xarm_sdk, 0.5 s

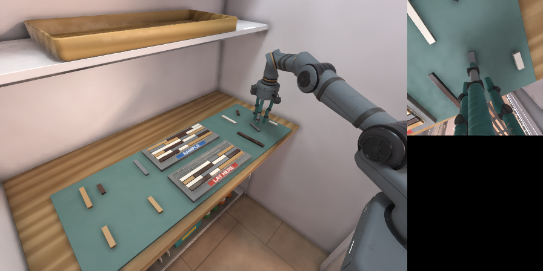R 641 -348 63, 1 2 -100, 24 -97 -1, 39. Camera 256 472 612, 54 -58 -61, -71 -70 4
arm.set_servo_cartesian([640.8, -348.1, 62.8, -179.3, -1.0, 13.6])
arm.set_gripper_position(257)

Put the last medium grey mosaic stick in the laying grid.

arm.set_servo_cartesian([640.7, -349.2, 59.1, -179.8, -0.8, -3.7])
